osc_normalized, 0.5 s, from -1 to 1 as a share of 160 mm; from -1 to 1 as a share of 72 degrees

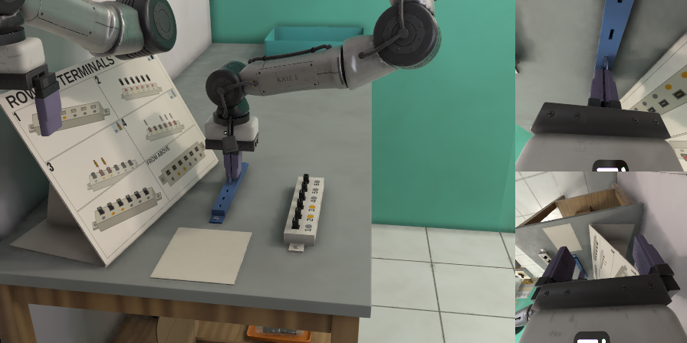R 506 -246 265, 0 0 -100, 0 -100 0, 94. L 128 -45 34, 0 0 -100, 0 -100 0, 1. Camera 1155 193 519, -89 -16 -42, -17 99 -2

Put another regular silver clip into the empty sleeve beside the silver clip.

[0.000, 0.000, 0.000, 0.000, 0.000, 0.000, -1.00, 0.086, 0.253, 0.207, 0.000, 0.000, 0.000, 1.00]
